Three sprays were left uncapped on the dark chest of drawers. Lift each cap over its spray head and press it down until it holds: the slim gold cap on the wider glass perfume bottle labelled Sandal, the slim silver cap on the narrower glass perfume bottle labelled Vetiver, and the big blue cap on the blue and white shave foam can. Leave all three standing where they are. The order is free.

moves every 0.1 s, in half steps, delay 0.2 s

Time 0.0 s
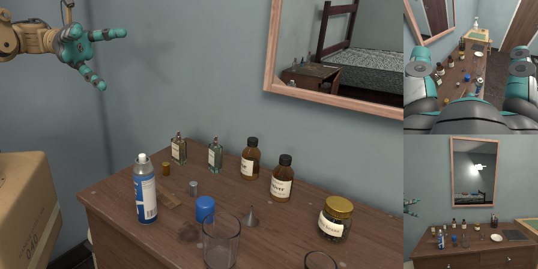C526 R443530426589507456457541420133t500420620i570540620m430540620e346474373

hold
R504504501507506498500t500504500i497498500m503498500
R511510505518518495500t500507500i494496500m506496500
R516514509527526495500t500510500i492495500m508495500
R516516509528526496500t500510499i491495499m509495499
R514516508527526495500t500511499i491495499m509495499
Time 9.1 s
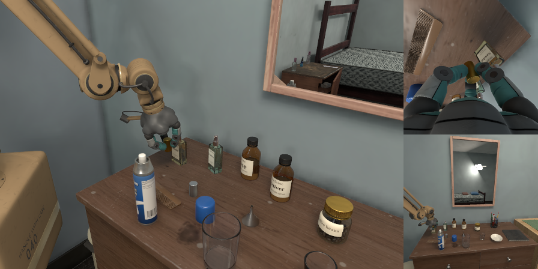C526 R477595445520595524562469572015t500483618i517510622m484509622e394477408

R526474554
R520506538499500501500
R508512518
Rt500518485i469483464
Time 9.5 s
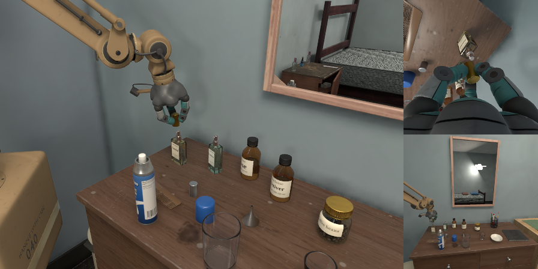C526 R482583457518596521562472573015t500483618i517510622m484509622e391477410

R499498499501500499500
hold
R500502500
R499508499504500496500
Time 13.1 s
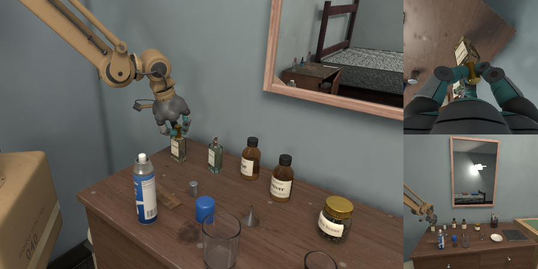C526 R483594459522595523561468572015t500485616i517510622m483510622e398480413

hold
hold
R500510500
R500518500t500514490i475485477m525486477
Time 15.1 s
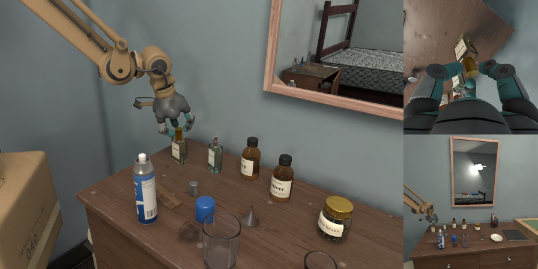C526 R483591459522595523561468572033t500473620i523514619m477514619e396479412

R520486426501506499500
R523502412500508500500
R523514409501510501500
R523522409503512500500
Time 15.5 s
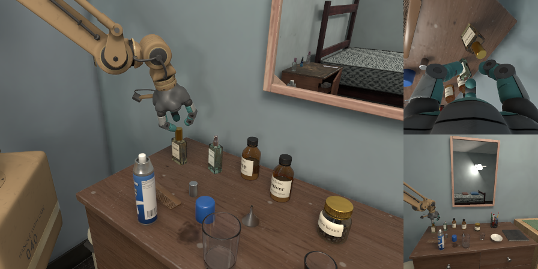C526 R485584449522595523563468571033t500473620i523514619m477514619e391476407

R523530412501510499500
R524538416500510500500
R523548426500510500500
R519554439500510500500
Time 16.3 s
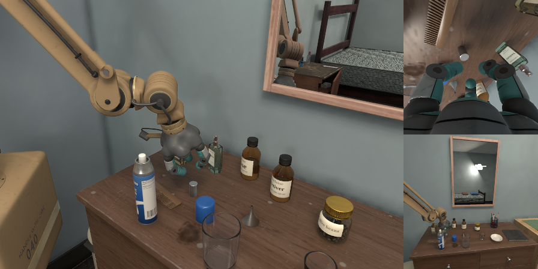C526 R495600416526594522572466560033t500473620i523513619m477514619e405482399

hold
hold
R503516503
R504534504
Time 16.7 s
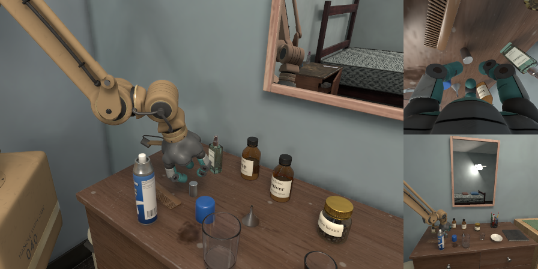C526 R495603415526594522573466559033t500473620i523513619m477514619e408483399

R506542505
R504544504
R500536503
R499526501
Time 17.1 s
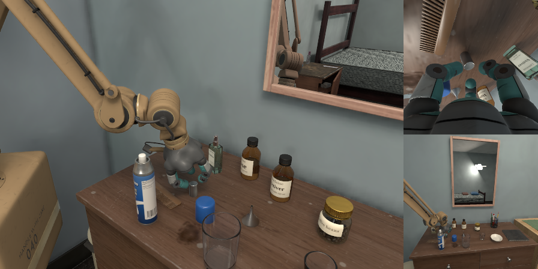C526 R496609416526594522573466559033t500473620i523513619m477514619e413487399

R500514500
R500504500
hold
Rt500502500i499500500m501500500
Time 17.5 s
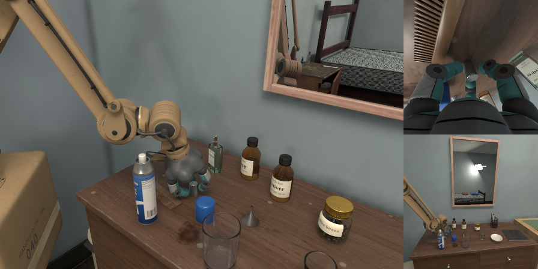C526 R496616416526594522573466560033t500473620i523513619m477514619e417490400

Rt500505500i496498500m504498500
hold
Rt500505500i496498500m504498500
Rt500505500i495497502m505497502
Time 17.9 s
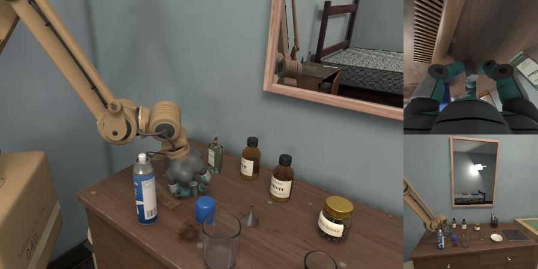C526 R496616416526594522573466560029t500476620i522513619m478513619e417490400

Rt500505500i495497503m505497503
Rt500505500i494496502m507496502
Rt500504497i491495495m509495495
Rt500512491i480488481m521488481
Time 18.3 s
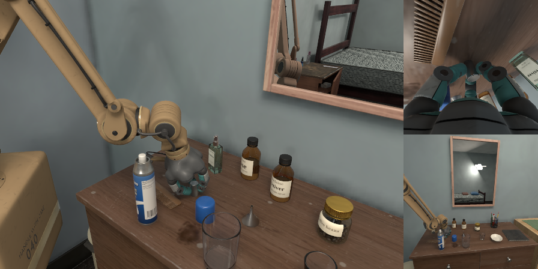C526 R496616416526594522573466560021t500481620i519511623m481511623e417490400

Rt500519483i472484466m528484466
R500496500t500520482i471483463m530483462
R501474501t500518484i472484466m529483464
R503448506t500517486i472484468m529483466
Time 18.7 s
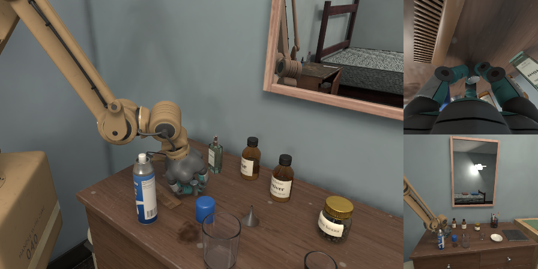C526 R496616416526594522573466560015t500485617i516509621m482510622e417490400

R505424515499500501500
R511410527
R520408540499500501500
R527412553497500503500
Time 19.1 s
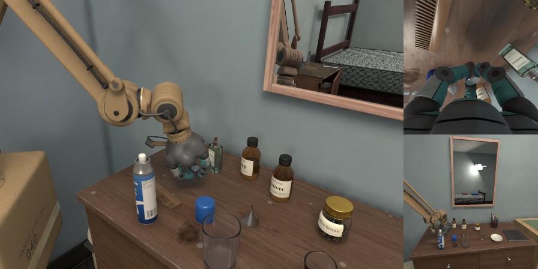C526 R497603419525594521573467560015t500485617i516509620m482510621e410485400

R533424564497500503500
R536434572499500501500
R541450579499500501500t500516487i472485468m530483465
R541468579499500501500
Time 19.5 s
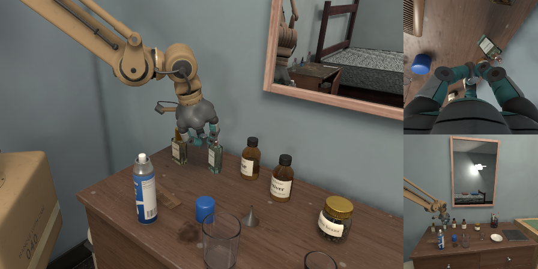C526 R503585431523595519574470561015t500485617i516509620m482510621e402481403

R532494563499500501500
R520512540
R509512520500500500500i472485467
hold
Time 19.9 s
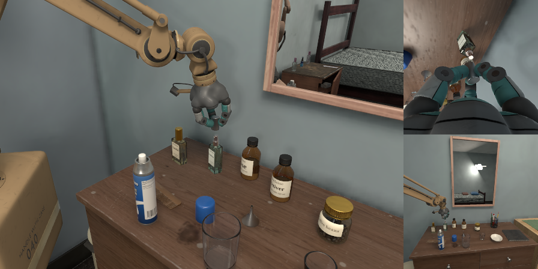C526 R511580445521596518574472561015t500485617i516509620m482510621e406483409

hold
Ri472485467m530483464
R500502500t500516488i472485467m530483464
R497508500496500496500i471485467m530483464
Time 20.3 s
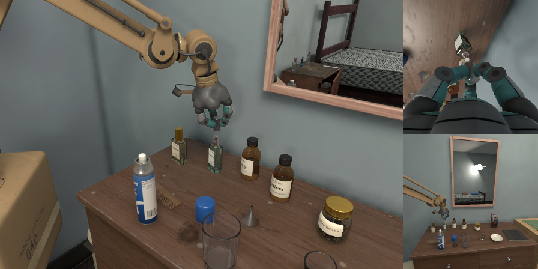C526 R512582447521596518574472561015t500485617i516509620m482510621e408485410

R494516500493500493500i471485467m530483464
R496520502i471485467m530483464
R500522500i471485467
R501520499499500499500i471485467m530483463
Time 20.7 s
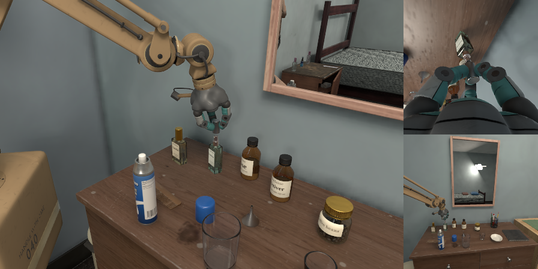C526 R511584447524596515573472562015t500485618i516509620m482510621e408485411

R499518499i471486467m530483463
R497516500500500500500t499516487i471486467m530483463
R500516500i471486467m530483463
R500514500t499516488i471486467m530483463
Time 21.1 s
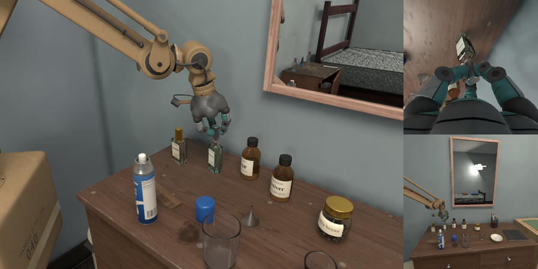C526 R511589447525596514573472562015t500485618i516509620m483510621e409486412

R500514500t499515488i471486467m530483463
Rt499515488i471486467m530483463
Rt499515488i471486467m530483463
Rt499515488i471486467m530484463
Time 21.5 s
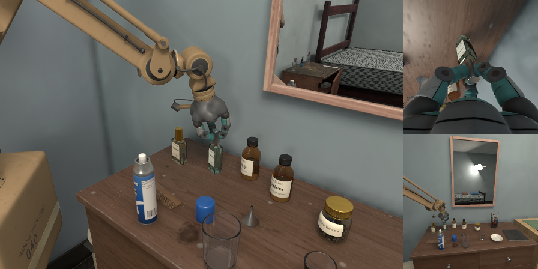C526 R511592447524596514573472562015t500485618i516509620m483510621e411487412

Rt499515488i471486467m531484463
R499502499i471486467m531484463
R500510500t499515489i471486467m531484463
R500516500t499515489i471486467m531484463
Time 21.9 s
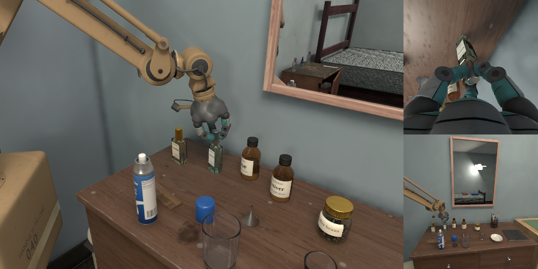C526 R511592447524596514573472562015t500485617i516509620m483510621e411487412

R501518501t499515489i471486467m531484463
R500520500t499515489i471486467m531483463
R501526501t499514489i471486467m531483462
R503530503t500518484i473484469m529483467
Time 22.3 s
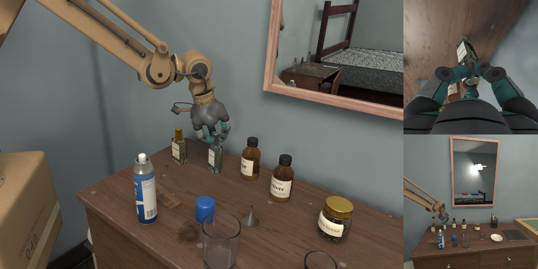C526 R511594447525596514573472562015t500485617i516509620m482510621e412488412

R503528503
hold
Rt500514488
hold
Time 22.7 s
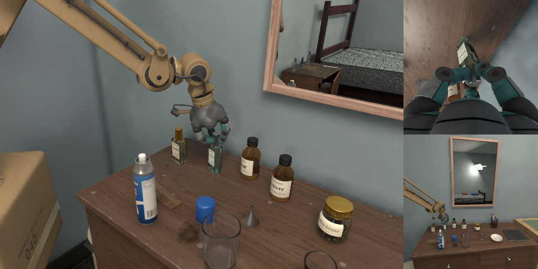C526 R511595447525596515573471562013t500489614i516509620m481511621e413489413

hold
R504512504
R503502503
R501488501
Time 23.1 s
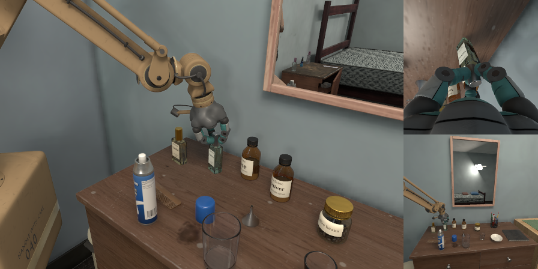C526 R511595447525596515573471562013t500489614i516509620m481511621e413489413

R500478500
R499480499
hold
R500498500
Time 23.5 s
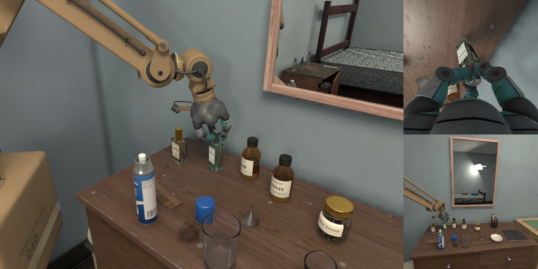C526 R511592447524596514573472562014t500488614i516509620m481511621e412488412

hold
hold
R500510500
R500522500t500511491i477487478m525486477
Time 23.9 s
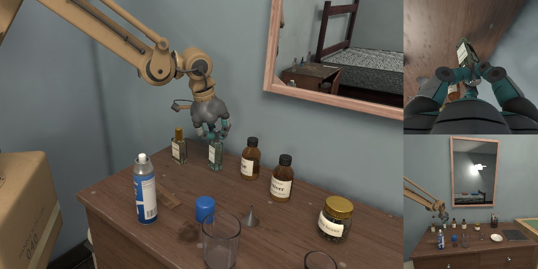C526 R511592447524596514573472562014t500488614i516509620m481511621e411487412

R500518500t500504497i491495494m510494494
Rt500499500i500500499m500500499
Ri500500499
Rt500499500i500500498m500500498
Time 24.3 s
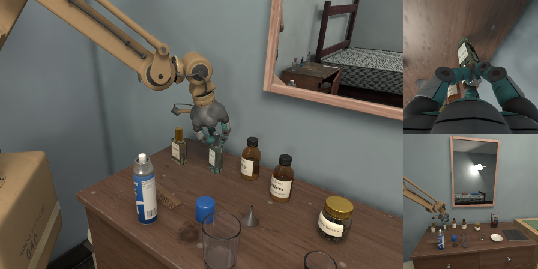C526 R511595447525596514573472562015t500488615i517510621m481511622e413489413

Ri500500498m500500498
Rt500497500i502501499m498501499
Rt500492502i505503499m496502498
Rt500488503
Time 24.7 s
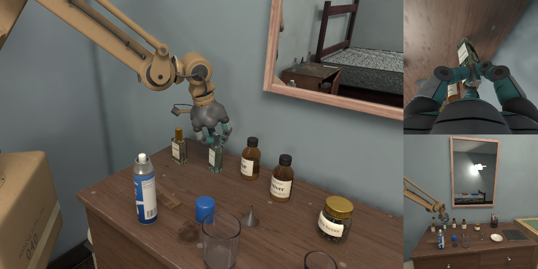C526 R511595447524596514573472562019t500486615i519511620m479512621e413489413

Rt500490503i503502500m498501499
R500496500t500494503
R500484500m501500501
R499470499
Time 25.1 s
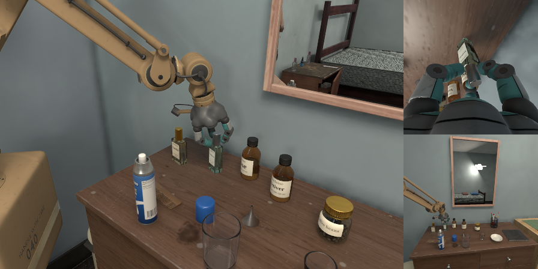C526 R511595447524596514573472562032t500475618i523513619m476514619e413489413

R499458499
R499452499501502499500i500500501
R496460493505514494500
R491472486510528490500t500498500i502501500m499501499
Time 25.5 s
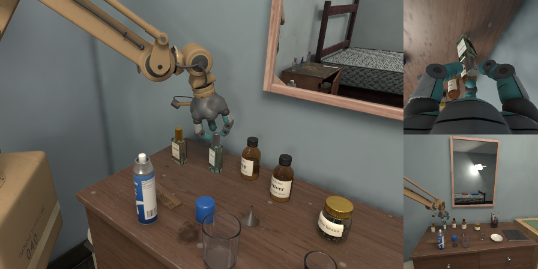C526 R511588447524596514573472562032t500474619i523513619m477514620e410487412

R488482481512534487500t500494500i505503500m495503499
R487490476512534487500t500491500i508504500m492504500
R486496474512532487500t500489500i509505500m490506500
R485496472511532488500t500489500i510506500m490506500
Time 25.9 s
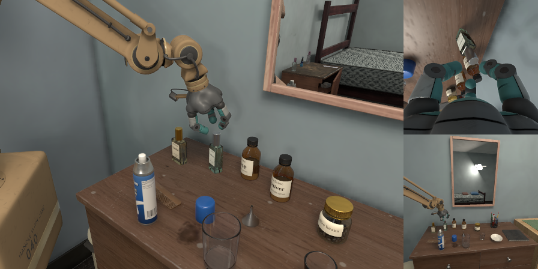C526 R509583444535593515582462544038t500470619i525515619m475515619e403482409

R484498474511534488500t500491500i509505500m492505500
R484500474512534487500
R486502474512534487500
R488504472511534488500
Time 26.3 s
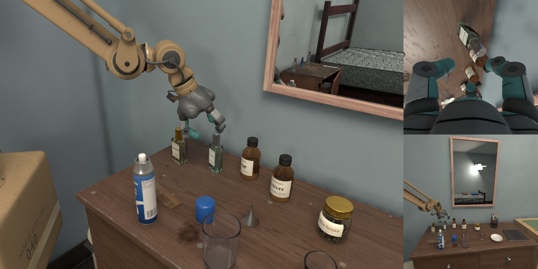C526 R506582438547587513586452518062t500458619i535520619m465520619e397479407

R486504474512532490500
R486504474514532488500
R488506472512534487500
R488506472511534488500
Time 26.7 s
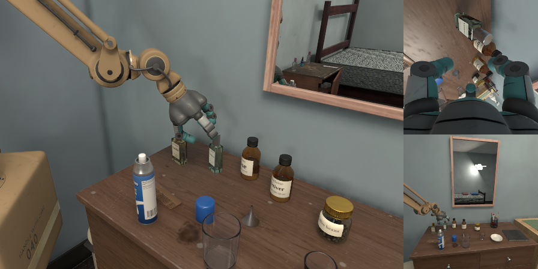C526 R503583432557582508582444492066t500456619i538522620m463521619e394477406

R486506474511534488500
R486506474511534488500
R489508473511534488500
R489510473511534488500
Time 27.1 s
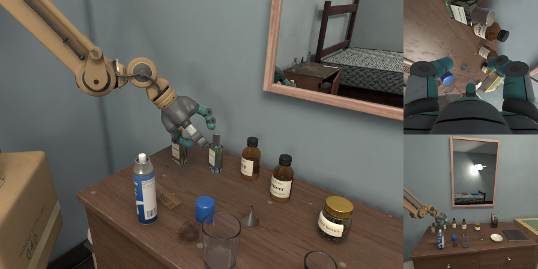C526 R500584426565576499571438466066t500456619i538522620m463522619e392476405

R489510473511532488500
R491510475512532487500
R492510473512534487500
R492510473511534488500
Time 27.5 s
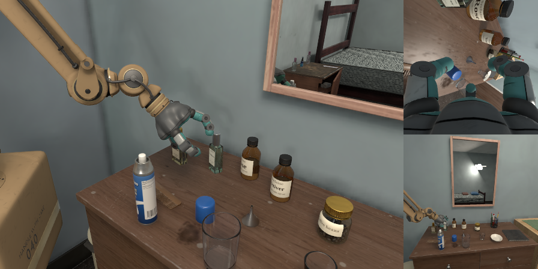C526 R498586420571570488554436445066t500456619i538522620m463522619e393477406

R492512473511534488500
R494514475512534490500
R495514473512534490500
R495514473511534488500
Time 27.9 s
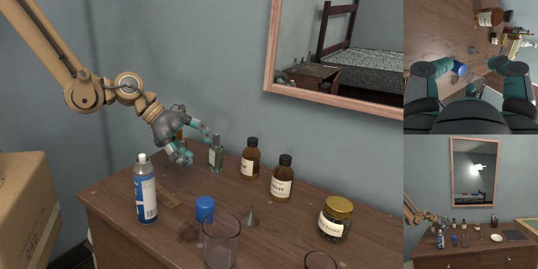C526 R497589414573564476531438428066t500456619i538522620m463522619e397479408

R496514475512534487500
R498516476512534487500
R499516477511534488500
R502518477511534488500
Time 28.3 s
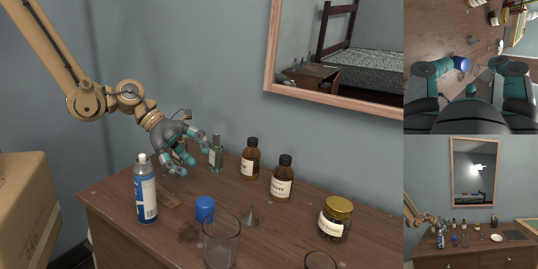C526 R496592408571561464506444418066t500456619i538522620m463522619e402481410

R504520479512534490500
R506520479512534490500
R509520481511534488500
R509520484511532488500
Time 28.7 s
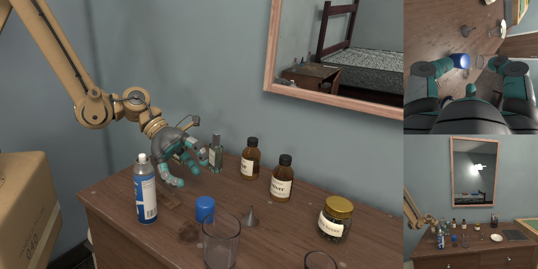C526 R496597404565558451479452415066t500456619i538522620m463522619e408486412

R505512491507520493500
hold
hold
hold
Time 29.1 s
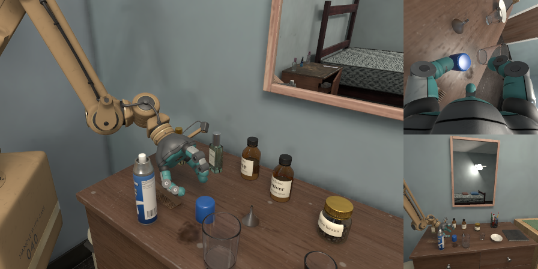C526 R498600401559557443461459418066t500456619i538522620m463522619e414490414

hold
R511512488
R523524478
R529536475
R526540475
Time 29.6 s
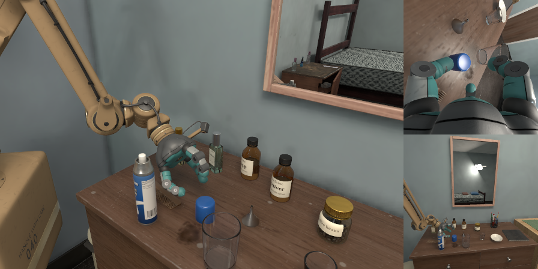C526 R498601400559557443461459418066t500456619i538522620m463522619e415491414

R519534482
R512526487
R504514493
hold
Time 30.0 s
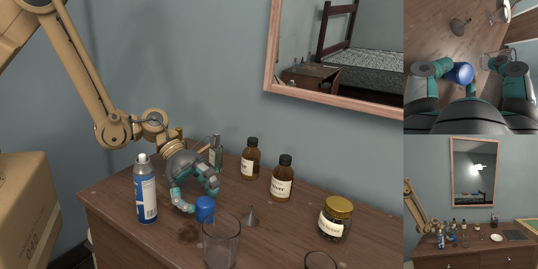C526 R504609395559557443461459418066t500456619i538522620m463522619e423498413

hold
Rt500501500i499499500m501499500
Rt500505500i496497500m504497500
Rt500508500i493496500m507496500
Rt500511500i491495500m509495500
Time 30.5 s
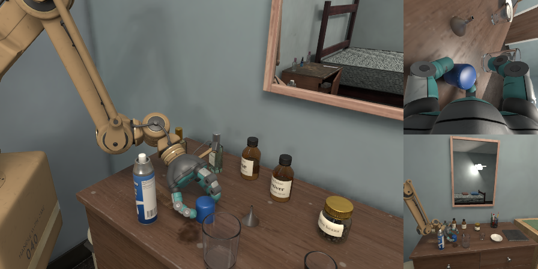C526 R505611394559557443461459418066t500456619i538522620m463522619e425499412

Rt500504499i495497498m505497498
Rt500508496i489494495m512493494
Rt500513493i484491490m519489488
Rt500514493i485491491m519489489
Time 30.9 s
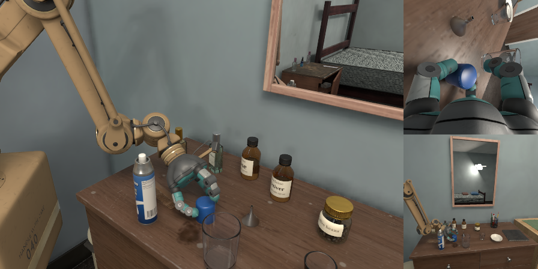C526 R505611394559557443461459418052t500463620i530518619m467519620e425499412

R500496500t500515493m520488489
R499474501i495497498
R496446502i499499501
R487422502
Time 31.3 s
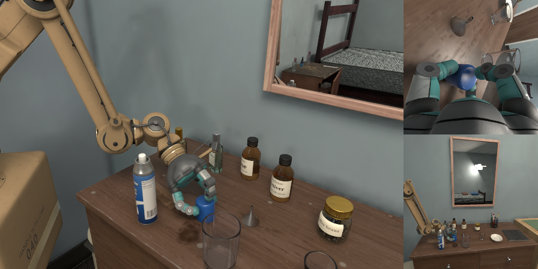C526 R505610394559557443461459418038t500465618i516509611m470517618e425499412

R482408502
R472402504500500500500
R462404505
R451408509500500500500
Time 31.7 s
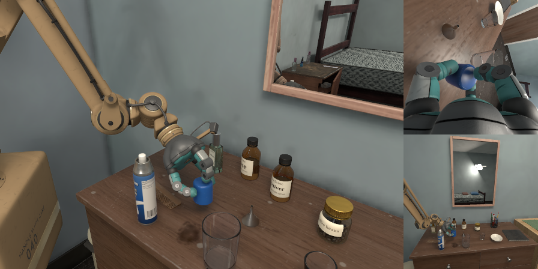C526 R503595395559558444461459417037t500465618i515508611m470517619e412487410

R444412510
R434420512500500500500
R425428512
R418438511501500501500
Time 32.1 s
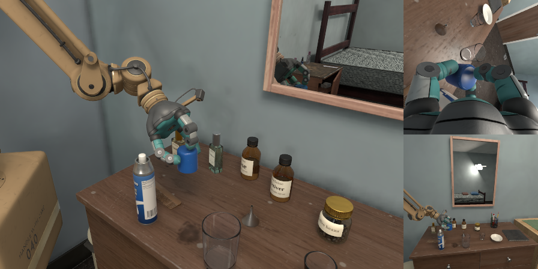C526 R493575396558559444461459417037t500465618i515508612m470517619e389475405

R413448514
R409462515
R411476515
R430498511
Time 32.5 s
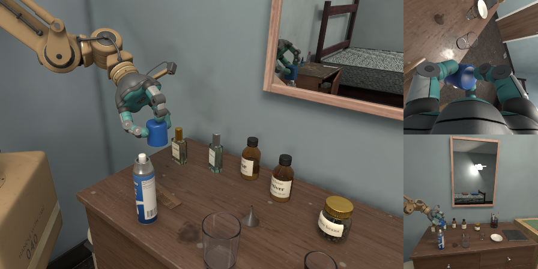C526 R475561400558560445462460417037t500465618i515508612m470517619e365470398

R455514507
R480514503
hold
hold
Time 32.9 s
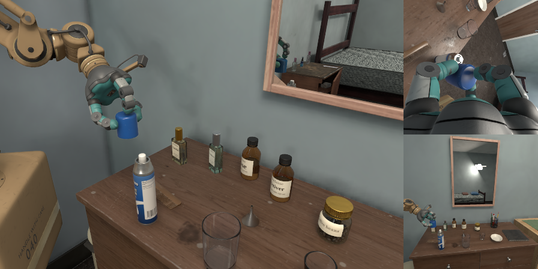C526 R460560402558559444462460417037t500465618i515508612m470517619e352471392

hold
R515500484501500501500
R532500469
R541504459503500500500
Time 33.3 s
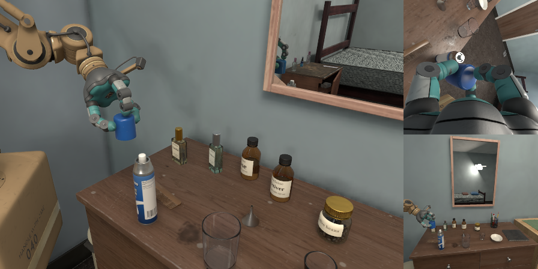C526 R460560402558560444462460417037t500465618i515508612m470517619e352471392

R541510459
R532514469503500500500
R521518481
R510520490
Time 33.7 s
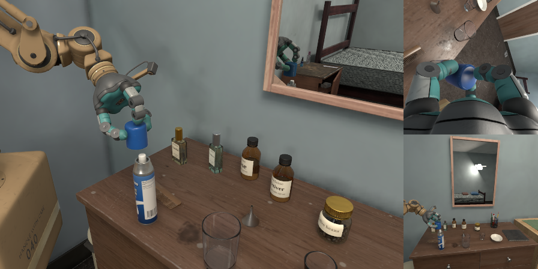C526 R468562393557561445462461416037t500465618i515508612m470517619e356470395

R503522497
R500520500
R499518501
R497516500
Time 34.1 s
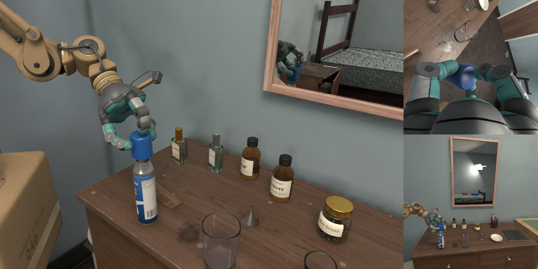C526 R470567392558561446462462416037t500465618i515508612m470517619e362470397

R500516500
R500516500
R500516500
R500516500
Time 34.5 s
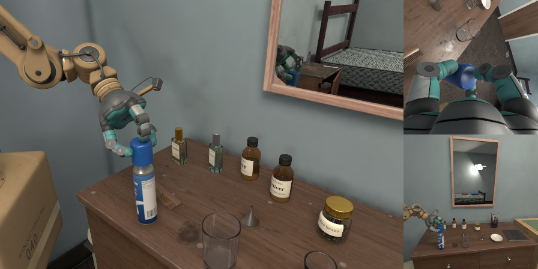C526 R470571392558561446462462416038t500464619i515508612m469518619e366470398

R500516500
R500516500
R501516499
R503516497
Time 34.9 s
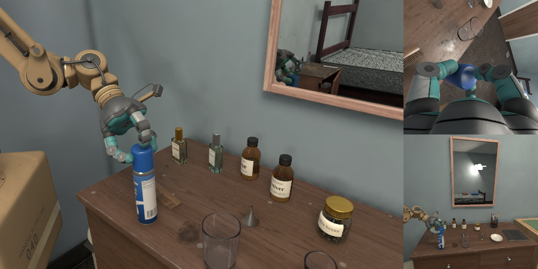C526 R470574392558561446462462416038t500464619i515508612m469518619e370471399

R501518496
R504522496
R505524494501500501500
R505524494
